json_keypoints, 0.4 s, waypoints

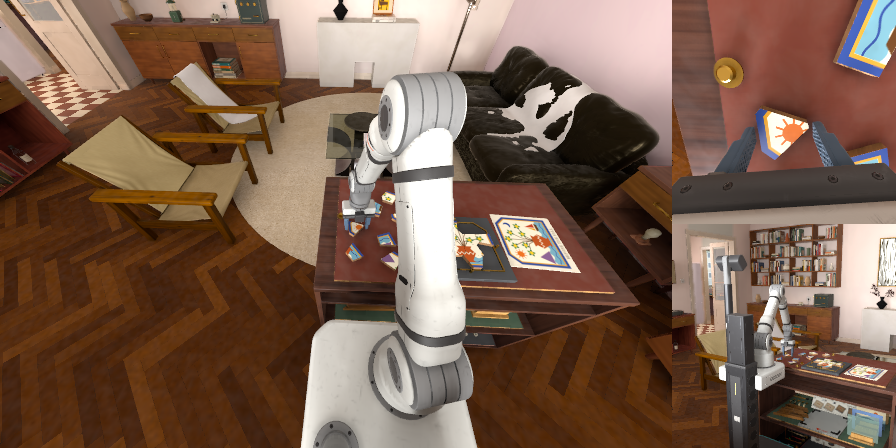R 530 103 854, 1 0 -100, 11 -99 0, 66. Base. Head 3 52. Camera -1 154 1530, 62 3 -78, 5 -100 0
{"arm": {"points": [529.0, 102.8, 973.7, 524.9, 145.7, 853.7, 534.3, 60.2, 853.7]}, "base": [0.0, 0.0, 0.000], "head": [0.052, 0.900]}

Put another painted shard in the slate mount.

{"arm": {"points": [529.1, 102.8, 977.3, 524.9, 139.7, 857.3, 532.9, 66.1, 857.2]}, "base": [-0.1, 0.0, 0.000], "head": [0.052, 0.890]}
